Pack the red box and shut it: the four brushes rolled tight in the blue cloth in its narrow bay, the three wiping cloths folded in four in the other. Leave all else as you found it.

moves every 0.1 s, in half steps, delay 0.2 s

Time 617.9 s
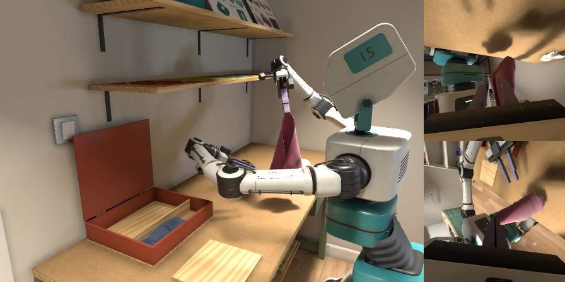C515 R576552553500573431524567570002e630554605 L543607539590541516483500598033e514587461

hold
hold
hold
hold
hold
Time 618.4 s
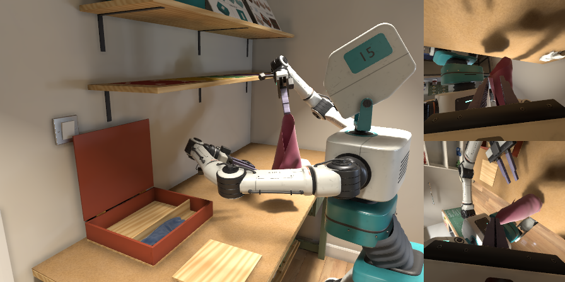C515 R576552553500573431524567570002e630554605 L543607539590541516483500598033e514587461

hold
hold
hold
hold
hold
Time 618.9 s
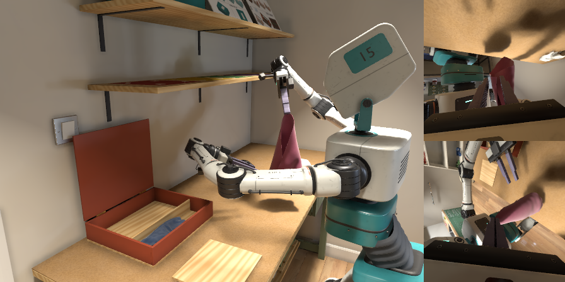C515 R576552553500573431524567570002e630554605 L543607539590541516483500598033e514587461

hold
hold
hold
hold
hold
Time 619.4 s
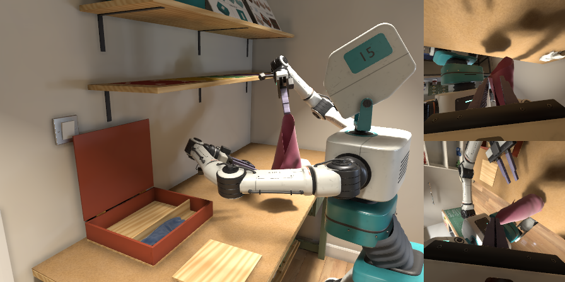C515 R576552553500573431524567570002e630554605 L543607539590541516483500598033e514587461

hold
hold
hold
hold
hold
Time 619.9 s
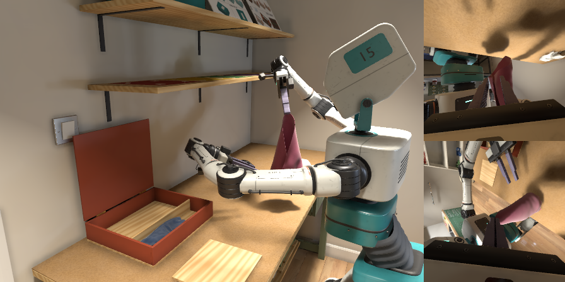C515 R576552553500573431524567570002e630554605 L543607539590541516483500598033e514587461

hold
hold
hold
hold
hold
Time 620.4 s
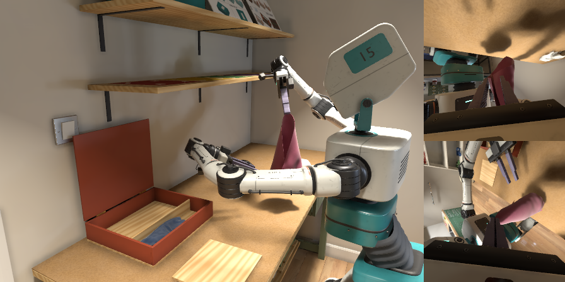C515 R576552553500573431524567570002e630554605 L543607539590541516483500598033e514587461

hold
hold
hold
hold
hold
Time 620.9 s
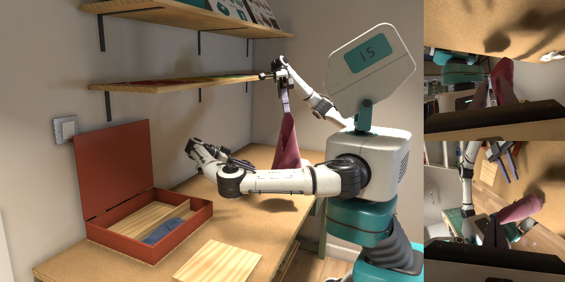C515 R576552553500573431524567570002e630554605 L543607539590541516483500598033e514587461

hold
hold
hold
hold
hold
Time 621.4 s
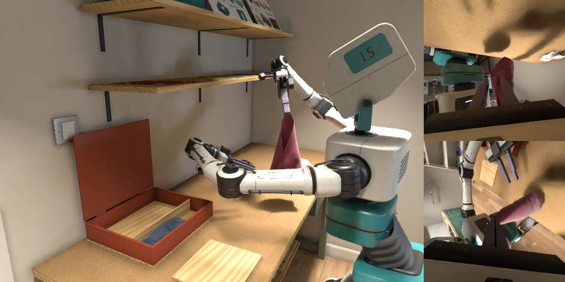C515 R576552553500573431524567570002e630554605 L543607539590541516483500598033e514587461

hold
hold
hold
hold
hold
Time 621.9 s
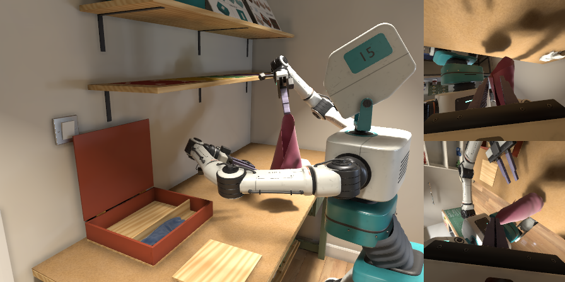C515 R576552553500573431524567570002e630554605 L543607539590541516483500598033e514587461

hold
hold
hold
hold
hold
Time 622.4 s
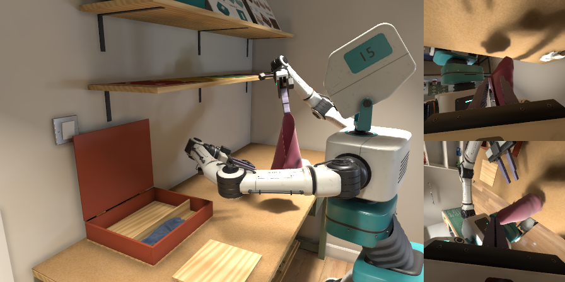C515 R576552553500573431524567570002e630554605 L543607539590541516483500598033e514587461

hold
hold
hold
hold
hold
hold
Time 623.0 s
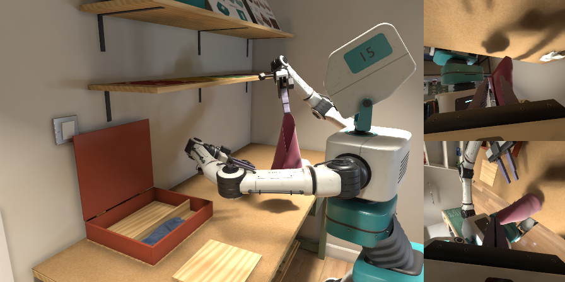C515 R576552553500573431524567570002e630554605 L543607539590541516483500598033e514587461

hold
hold
hold
hold
hold
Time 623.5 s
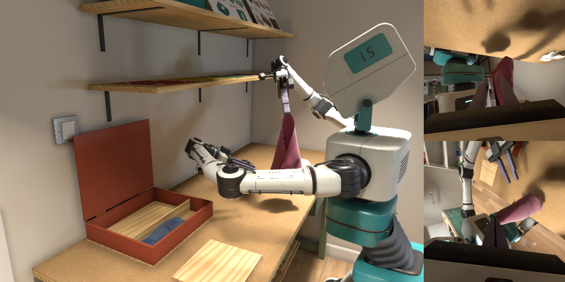C515 R576552553500573431524567570002e630554605 L543607539590541516483500598033e514587461

hold
hold
hold
hold
hold
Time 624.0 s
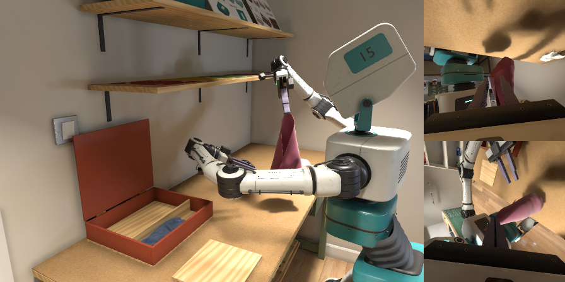C515 R576552553500573431524567570002e630554605 L543607539590541516483500598033e514587461

hold
hold
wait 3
L506500502500502500500
L512500503500504500497
L518500505500504500500
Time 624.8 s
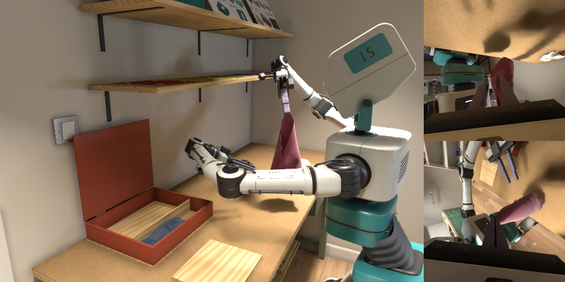C515 R576552553500573431524567570002e630554605 L543607539590541516483500598033e514587461

L521498504501504498500
L524498503501504498500
L526498504500506500500
L526500504500506500497
L525500506500504500496
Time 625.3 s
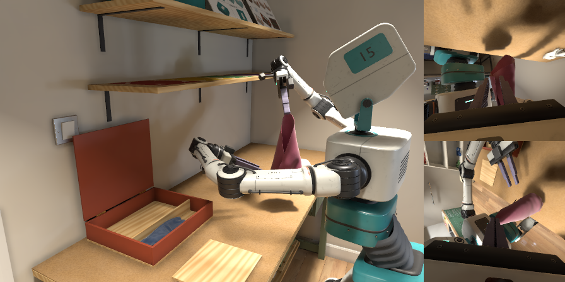C515 R576552553500573431524567570002e630554605 L548607540590541513486500599030e514587462

L526500504500504500500
L526498504500506500500
L525498506501506498500
L525500506501506498497
L526500504498504499500
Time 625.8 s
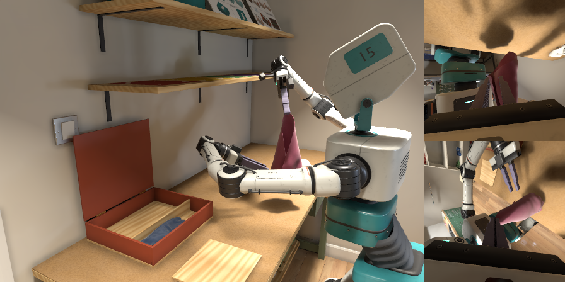C515 R576552553500573431524567570002e630554605 L555606541591541508492500600026e514588465

L524502503500504500500
L524506503500502500500
L523508501
L523510501
L523510501e499500494
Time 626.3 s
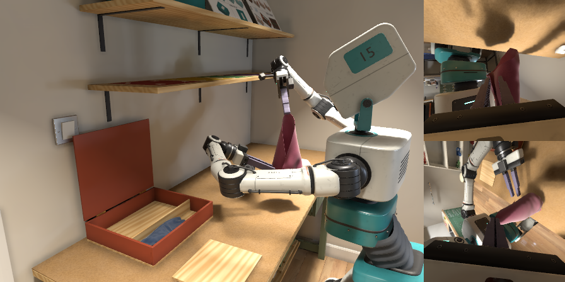C515 R576552553500573431524567570002e630554605 L562607543591540504496500600023e515589467

L523512501
L522510500
L519508500
L512506500
L506504502
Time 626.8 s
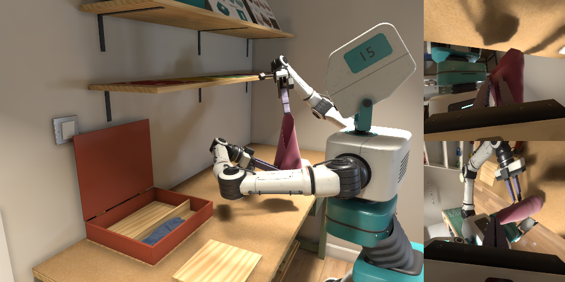C515 R576552553500573431524567570002e630554605 L568610543591540504495500600023e515590466

hold
hold
hold
hold
hold
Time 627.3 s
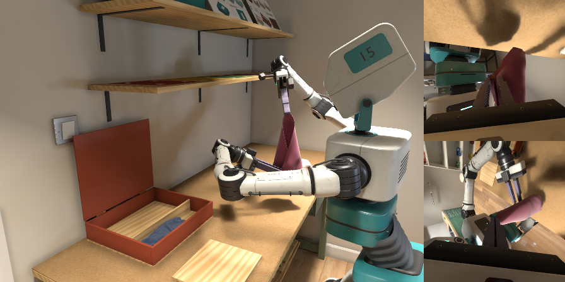C515 R576552553500573431524567570002e630554605 L570611543591540504495500600023e515591466

hold
hold
hold
hold
hold
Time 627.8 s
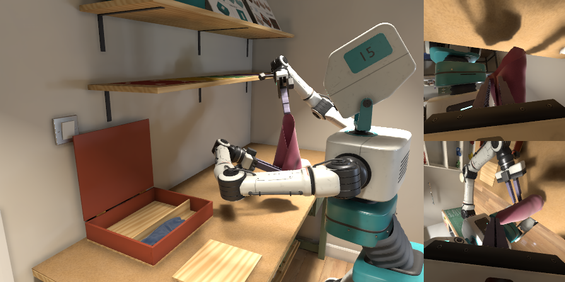C515 R576552553500573431524567570002e630554605 L570611543591540504495500600023e515591466

hold
hold
hold
hold
hold
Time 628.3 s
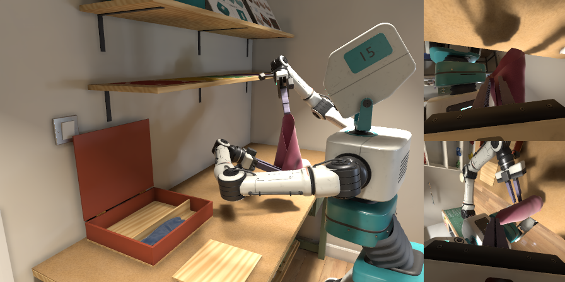C515 R576552553500573431524567570002e630554605 L570611543591540504495500600023e515591466

hold
hold
hold
hold
hold
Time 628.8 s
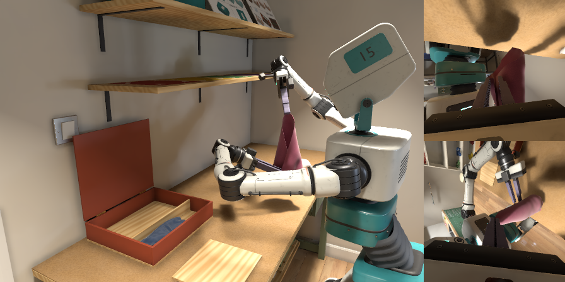C515 R576552553500573431524567570002e630554605 L570611543591540504495500600023e515591466

hold
hold
hold
hold
L503500499
L506502499500500500497
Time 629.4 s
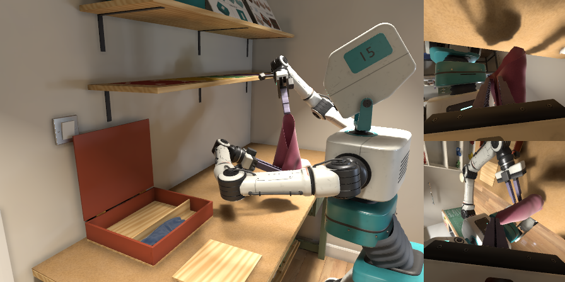C515 R576552553500573431524567570002e630554605 L570611543591540504495500600023e515591466

L508504498
L510504499500500500497
L511504498
L511504498500500500497
L511504498
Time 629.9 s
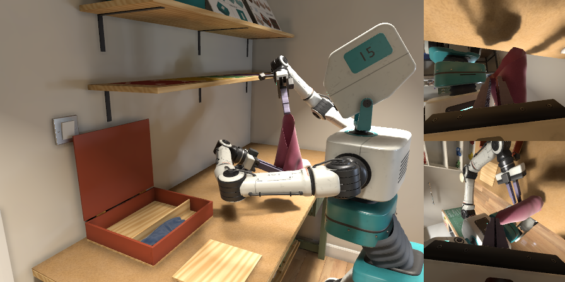C515 R576552553500573431524567570002e630554605 L572611542591540504495500600020e515592465

L510504499
L507504500
L507502500
hold
hold
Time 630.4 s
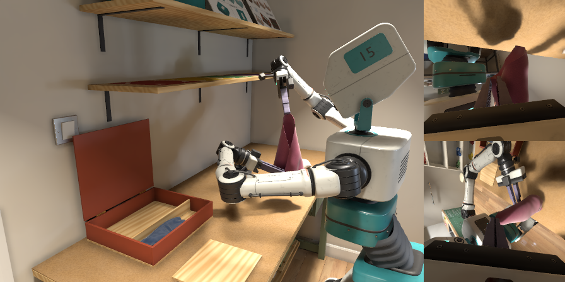C515 R576552553500573431524567570002e630554605 L575612542591540504495500600017e515592465

hold
hold
hold
hold
hold
hold
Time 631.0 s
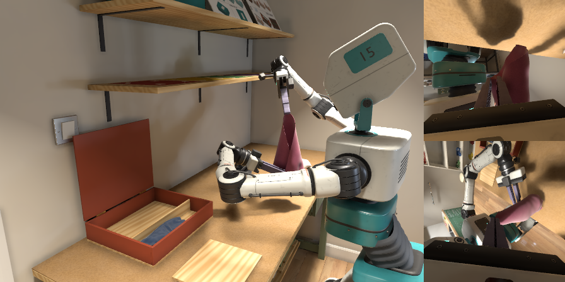C515 R576552553500573431524567570002e630554605 L575612542591540504495500600017e515592465

hold
hold
hold
hold
L501502498500502500503
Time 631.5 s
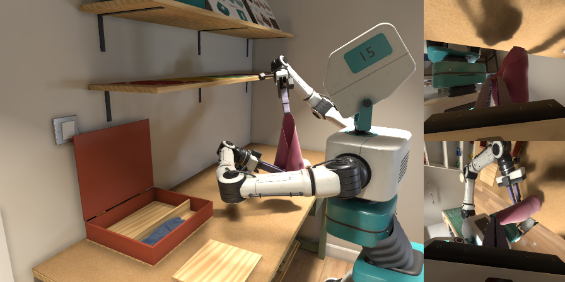C515 R576552553500573431524567570002e630554605 L575612542591540504495500600017e515592465

L500502496500502500506
L500502496500504500500
L502502494500506500510
L502502494500508500500
L502502494500508500505
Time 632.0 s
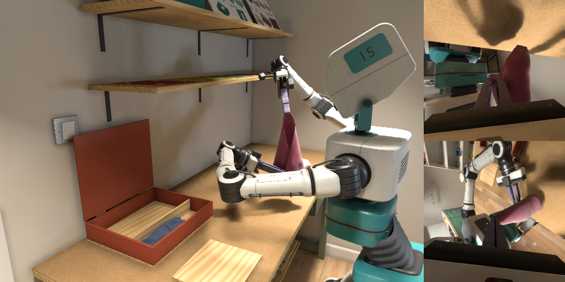C515 R576552553500573431524567570002e630554605 L575613541592540502498500600023e515593465

L502504494500506500500
L502504494500506500500
L500502496500506500500
L499500497500504500500
hold
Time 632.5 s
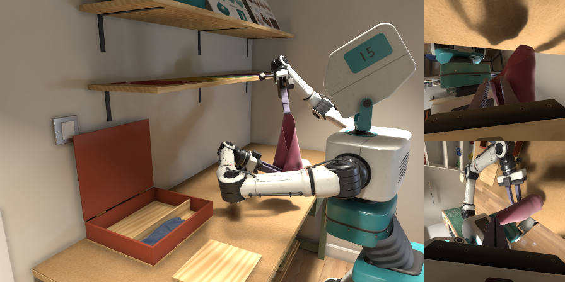C515 R576552553500573431524567570002e630554605 L575613540592540496504500600032e516593467

L500500500
hold
hold
hold
hold
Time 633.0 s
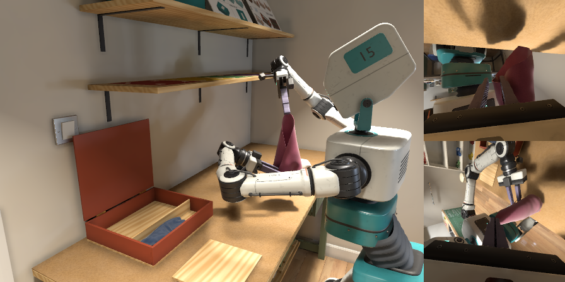C515 R576552553500573431524567570002e630554605 L575614539591540495505500600032e516593468

hold
hold
hold
hold
hold
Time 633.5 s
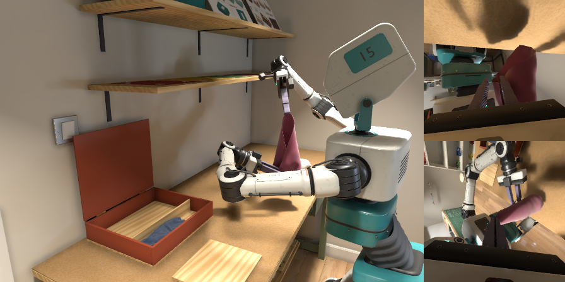C515 R576552553500573431524567570002e630554605 L575614539591540495505500600032e516593468

hold
hold
hold
hold
hold
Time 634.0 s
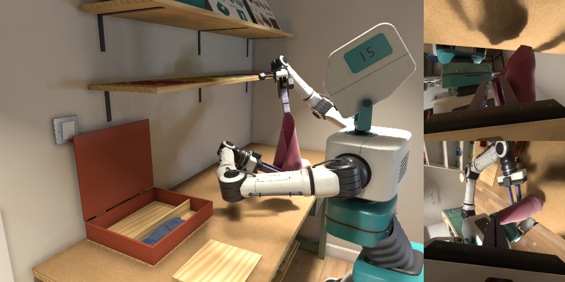C515 R576552553500573431524567570002e630554605 L575614539591540495505500600032e516593468

hold
hold
hold
hold
hold
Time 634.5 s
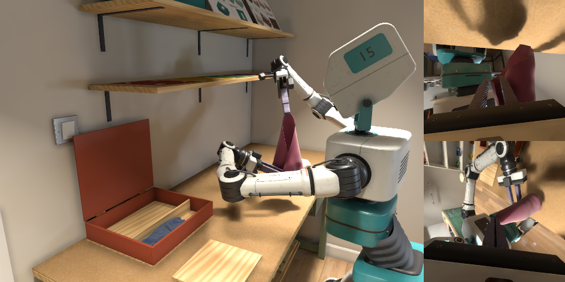C515 R576552553500573431524567570002e630554605 L575614539591540495505500600032e516593468

hold
hold
hold
hold
hold
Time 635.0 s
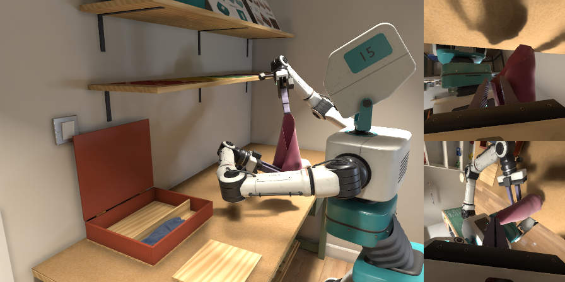C515 R576552553500573431524567570002e630554605 L575614539591540495505500600032e516593468

hold
hold
hold
hold
hold
